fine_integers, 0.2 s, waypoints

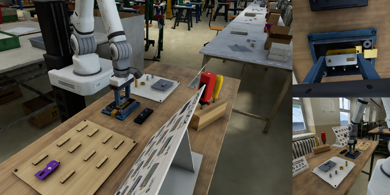R 413 -146 43, 1 0 -100, -1 -100 0, 62. Base. Camera 843 -729 490, -40 75 -52, 87 48 2
41347,-14639,4295,31387,-141,83,6205,0,0,0

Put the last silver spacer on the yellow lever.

41356,-14639,4076,31386,-141,80,5349,3,0,0
